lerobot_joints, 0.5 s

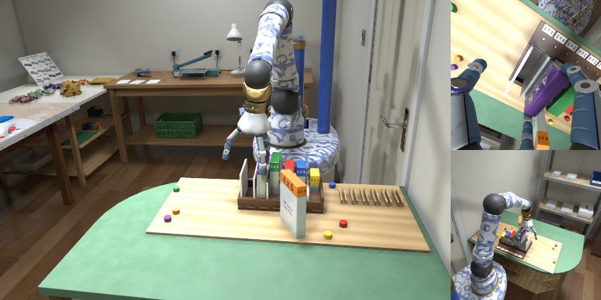R joints 13 14 5 107 -8 59 -93, 463 -86 146, -2 -10 -99, 1 99 -10, 129, tips 0 -77 147, 59 39 149, -59 39 150. Torso joints 514. Base. Camera 1473 51 596, -91 -19 -38, -18 98 -5
{"j1.pos": 12.8, "j2.pos": 13.8, "j3.pos": 5.1, "j4.pos": 107.4, "j5.pos": -8.3, "j6.pos": 59.2, "j7.pos": -93.1, "grip.pos": 91, "thumb_x.pos": 0.0, "thumb_y.pos": -76.9, "thumb_z.pos": 146.8, "index_x.pos": 58.8, "index_y.pos": 39.4, "index_z.pos": 149.4, "middle_x.pos": -58.5, "middle_y.pos": 39.2, "middle_z.pos": 149.7, "t1.pos": 513.8, "forward.pos": 0.0, "left.pos": 0.0, "turn_left.pos": 0.0}

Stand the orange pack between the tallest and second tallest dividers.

{"j1.pos": 12.8, "j2.pos": 13.8, "j3.pos": 5.0, "j4.pos": 107.4, "j5.pos": -8.4, "j6.pos": 59.2, "j7.pos": -93.0, "grip.pos": 96, "thumb_x.pos": 0.0, "thumb_y.pos": -76.8, "thumb_z.pos": 146.9, "index_x.pos": 65.5, "index_y.pos": 38.6, "index_z.pos": 147.0, "middle_x.pos": -65.6, "middle_y.pos": 38.7, "middle_z.pos": 147.6, "t1.pos": 513.8, "forward.pos": 0.0, "left.pos": -0.1, "turn_left.pos": 0.0}
